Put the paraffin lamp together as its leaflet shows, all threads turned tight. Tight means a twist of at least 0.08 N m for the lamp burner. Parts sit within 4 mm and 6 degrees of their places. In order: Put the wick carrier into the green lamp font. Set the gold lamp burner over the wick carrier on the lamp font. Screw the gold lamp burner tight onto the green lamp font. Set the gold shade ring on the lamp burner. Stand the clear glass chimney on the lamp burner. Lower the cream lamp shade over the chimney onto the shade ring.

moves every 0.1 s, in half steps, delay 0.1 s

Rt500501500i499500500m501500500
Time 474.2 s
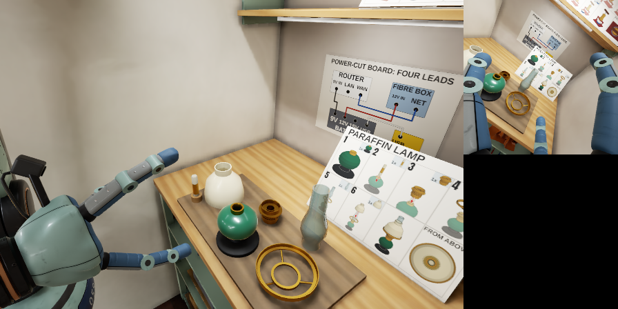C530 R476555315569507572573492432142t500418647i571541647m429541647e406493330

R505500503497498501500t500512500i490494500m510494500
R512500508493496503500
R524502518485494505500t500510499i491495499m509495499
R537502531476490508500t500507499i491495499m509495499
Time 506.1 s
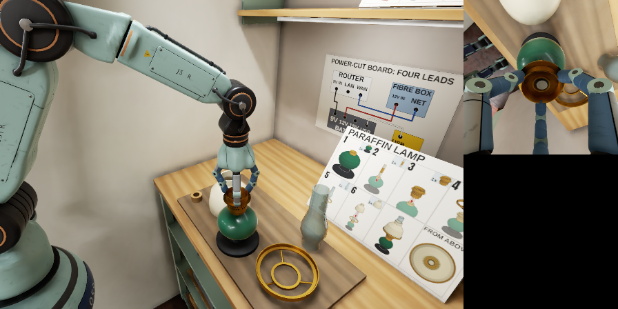C530 R504606381500600499574499433054t500466646i530517646m470518646e429503357

R500500500500608500500
R500500500500608500500
R500500500500606500500
R502500501500606500500
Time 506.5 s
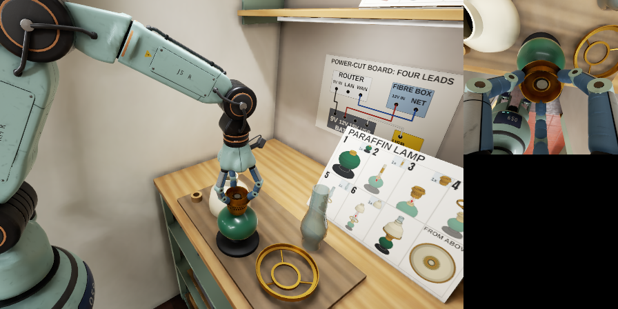C530 R504606381500600499502499400054t500466646i530517646m470518646e429504357

R502500501500606500500
R500500500500606500500
R500500500500596500500
R500500500500576500500
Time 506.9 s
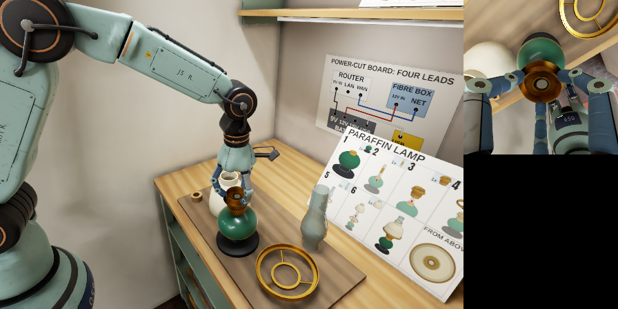C530 R504606381500600500430500428054t500466646i530517646m470518646e429504357

R500500500500546500500
hold
hold
hold
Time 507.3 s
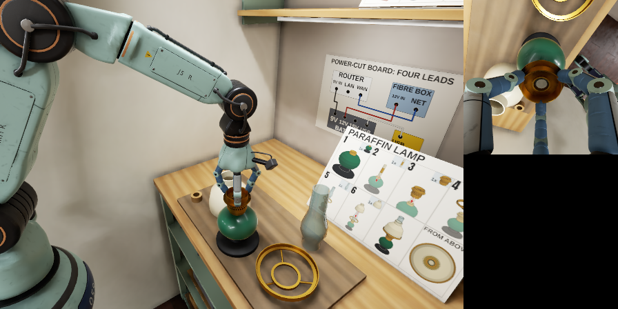C530 R504606381500600500413500451054t500466646i530517646m470518646e430504357

Rt500507498i490495497m509494497
Rt500501500i500500501m501500500
Rt500498500i502501500m498501500
R500500500500496500500t500496500i503502500m497502500
R500500500500470500500t500494500i505503500m495503500
R500498500500438500500t500494500
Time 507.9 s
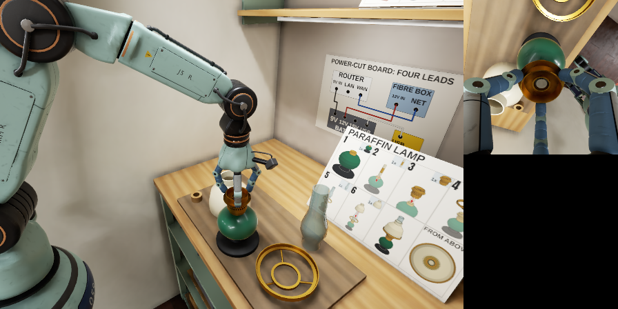C530 R504606381500600500415500447061t500462646i533519646m467519646e429504357

R500498500500412500500
R500500500500398500500
R500500500500396500500
R500500500500394500500t500500501
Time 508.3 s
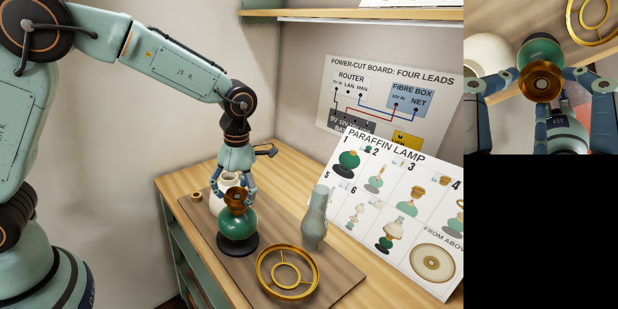C530 R504606381500600499467500405069t500458646i537521647m464521646e429504357

R500500500500392500500
R500500500500392500500
R500500500500392500500m500500501
R500500500500392500500
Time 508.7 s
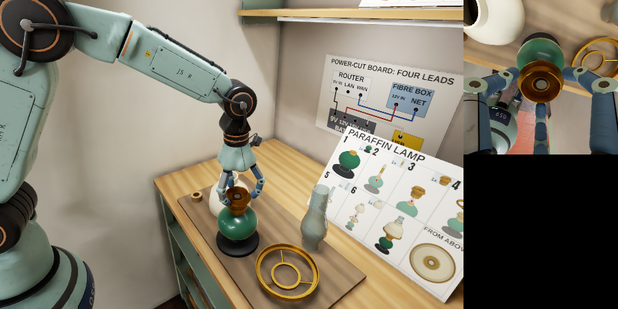C530 R504605381501600499555499417069t500458647i537521647m463521646e429504357

R500500500502394501500
R500500500502394501500
R500500500500394500500
R500500500500392500500
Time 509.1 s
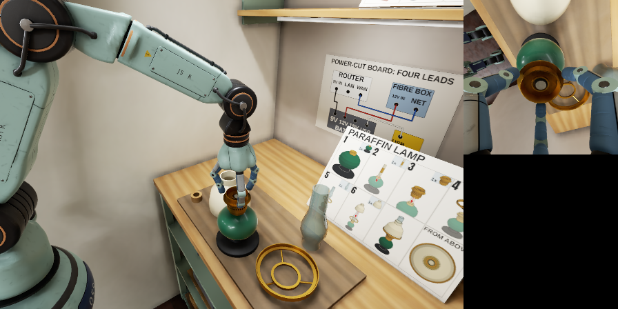C530 R504606381500600500598500482069t500458647i537521647m463521647e429504357

R500500500500390500500
R500500500500392500500
R500500500500394500500
R500500500500392500500
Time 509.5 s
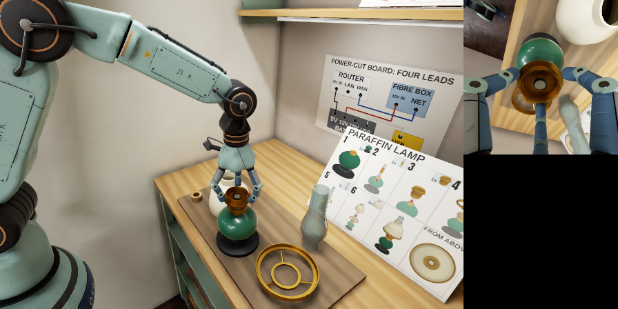C530 R504605381500600500580500561069t500458647i537521647m463521647e429504357

R500500500500394500500
R500500500500394500500
R500500500500392500500
R500500500500392500500
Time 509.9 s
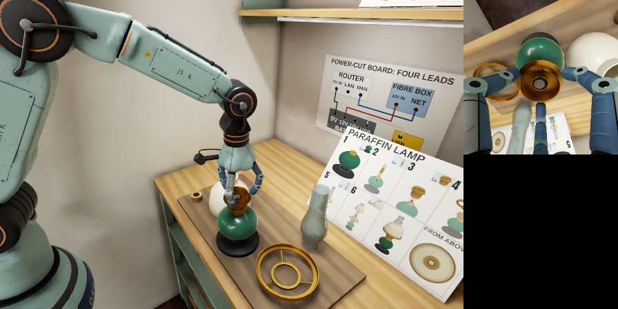C530 R504605381500600500511500599069t500458647i537521647m463521647e429504357

R500500500500392500500
R500500500500392500500
R500500500500392500500
R500500500500392500500
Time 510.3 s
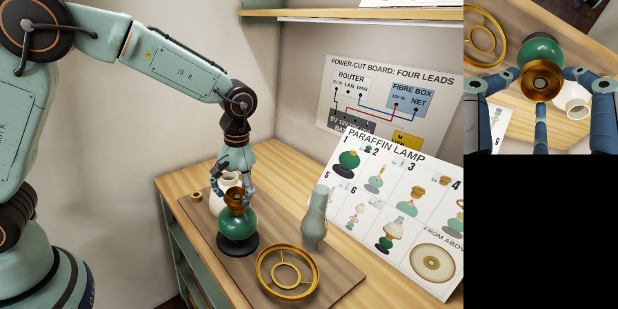C530 R504605381500600500436500577069t500458647i537521647m463521647e429504357

R500500500500392500500
R500500500500394500500
R500500500500406500500
R500500500501422498500
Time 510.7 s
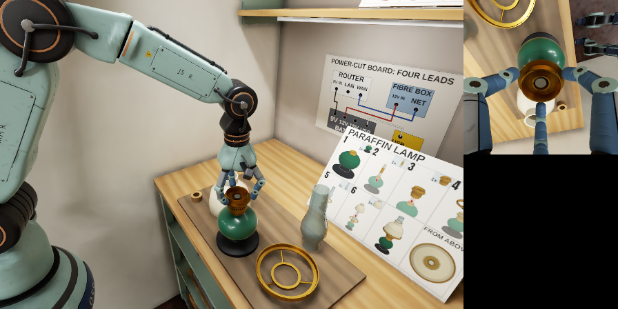C530 R504605381500600499402500517069t500458647i537521647m463521647e430504357

R500502500501456498500
R500500500500486500500
R500500500
hold
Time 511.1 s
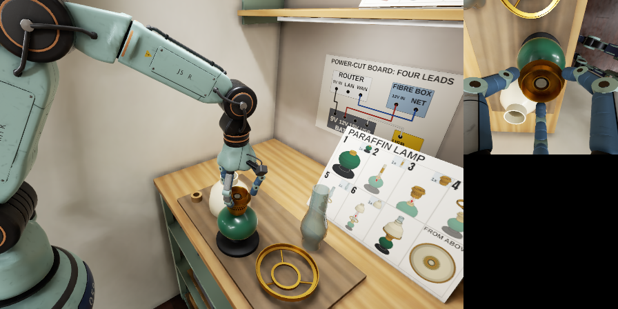C530 R504605381500600500401500489069t500458647i537521647m463521647e429504357

Rt500507500i495497500m506497500
Rt500513500i490494500m511494500
Rt500513500i489494500m511494500
R500500500500502500500t500501500i498499500m501499500
R500500500500506500500t500507497i492495497m508495497
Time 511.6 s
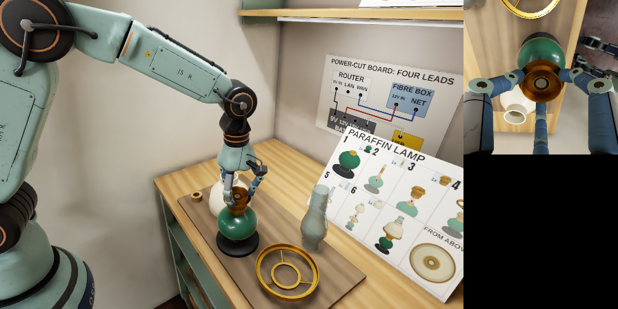C530 R504605381500600500401500490055t500466648i532518648m469518648e429504357

R500500500500530500500t500513495i484491494m516490493
R500500500500560500500t500519493i478487491m522486490
R500500500500586500500i478488491
R501500498500602500500
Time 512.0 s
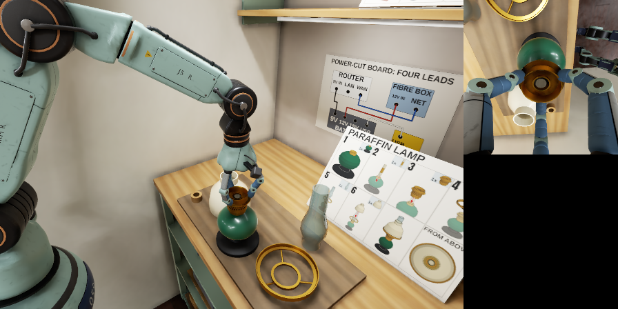C530 R504606381500600500402500521053t500466647i531517647m471518647e429504357

R499498497500608500500
R498498499500608500500t500517494
R498500499500606500500
R498498499500606500500
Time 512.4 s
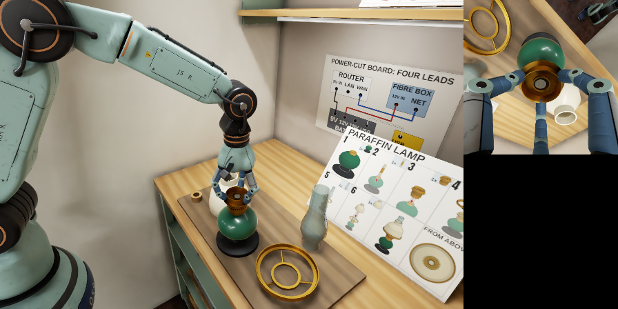C530 R504606380500600500440500580053t500466647i530518646m470518647e429504357

R498498499500606500500
R500500500500606500500
R498498499500608500500
R498498499500608500500
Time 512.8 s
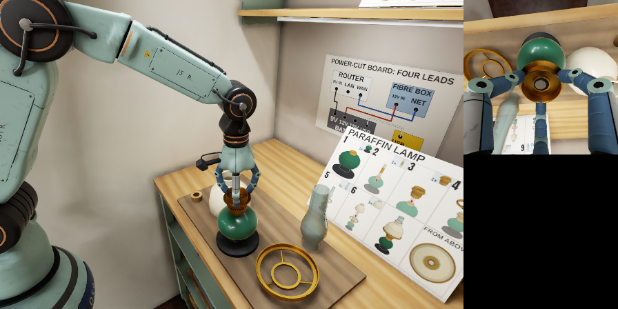C530 R504606380500600500526500597053t500466647i530518646m470518647e429503357

R498500499500608500500
R498498499500606500500
R500498500500608500500
R499500502500610500500
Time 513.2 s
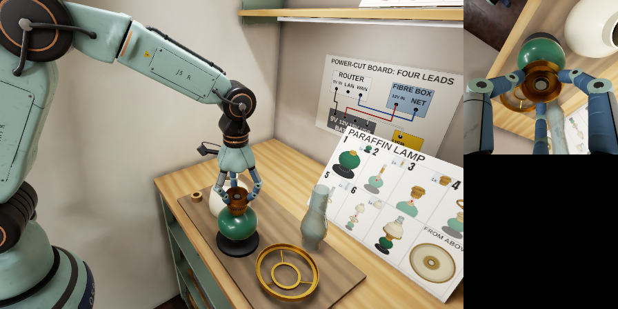C530 R504606380500600499588500548053t500467646i530518646m470518647e429503357

R499498502500608500500
R499498502500608500500
R499500502501608498500
R500500500501608498500
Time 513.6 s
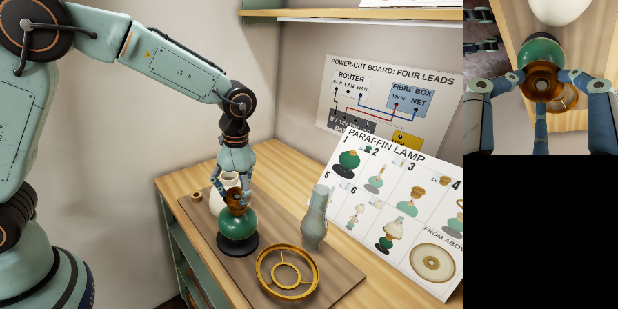C530 R504606380500600499595500468053t500466646i530518646m470518647e429503357

R500498500500608500500
R499498502500606500500
R499500502500608500500
R500498500500608500500
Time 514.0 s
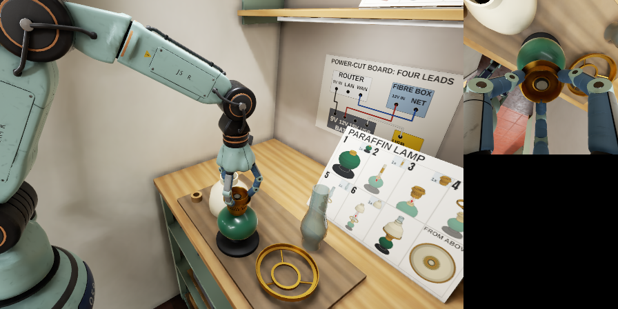C530 R504606381500600499551499414053t500467646i530518646m470518647e429503357

R500498500500608500500
R500500500500608500500
R500500500500608500500
R500498500500604500500
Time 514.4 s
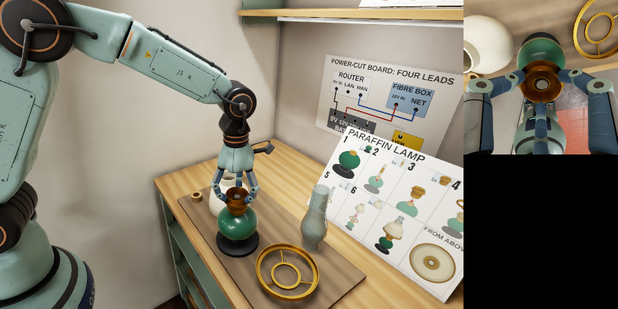C530 R504606381500600500462500407053t500466646i530518646m470518647e429504357

R500498500500594500500
R500500500500576500500
R500498500500544500500
R500498500500514500500
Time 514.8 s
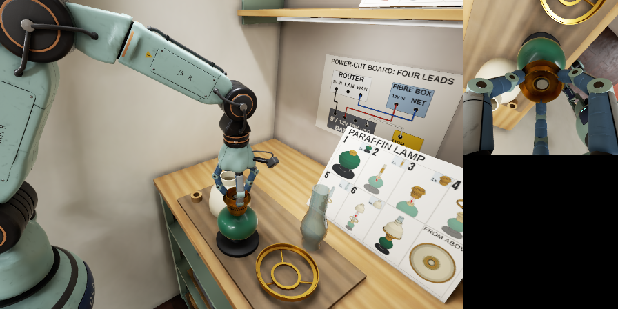C530 R504606381500600500415500448053t500466646i530518646m470518647e430504357

hold
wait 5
Rt500509498i489493497m511493497
R499498502500502500500t500499500i499500500m501500500
Rt500498500i502501500m498501500
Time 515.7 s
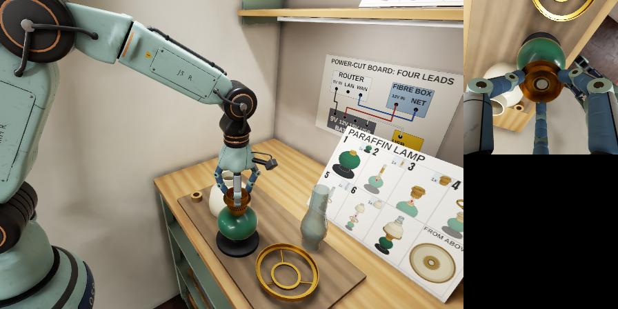C530 R504606381500600500413500450054t500466647i531518647m470518647e429504357

R500498500500496500500t500496500i503502500m497502500
R500498500500466500500t500493500i505503500m494503500
R498498499498432499500i505503500
R498500499498408499500i503502500
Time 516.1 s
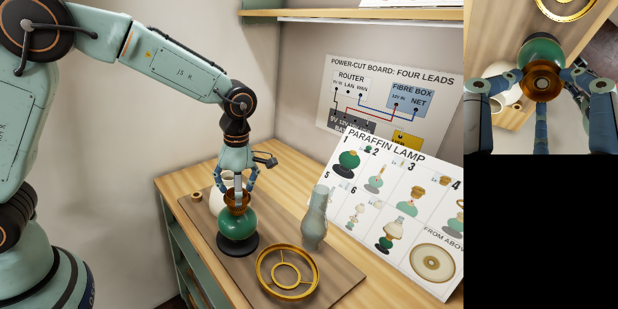C530 R504606381500600500423500436065t500460647i535520647m466521647e429503357

R500500500500394500500i501500500
R500500500502388501500m499500500
R500500500500384500500
R500500500500386500500
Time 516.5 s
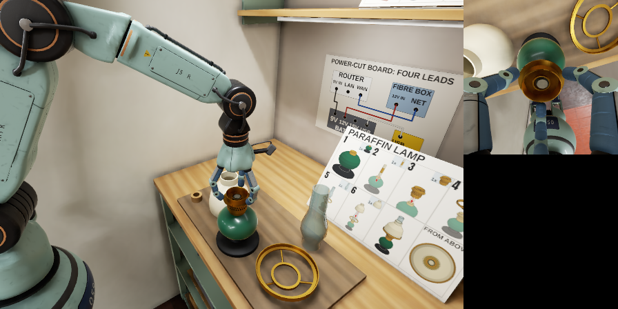C530 R504606381500600500493500400070t500457647i537521647m463522647e429503357

R500500500500388500500
R501500498500386500500
R501500498500386500500
R500500500500386500500
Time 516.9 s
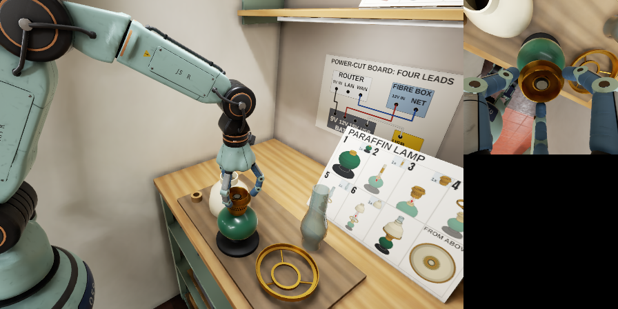C530 R504606380501600500571499430070t500457647i537521647m463522647e429503357

R500500500500388500500
R500500500500386500500
R500500500500384500500
R500500500500386500500
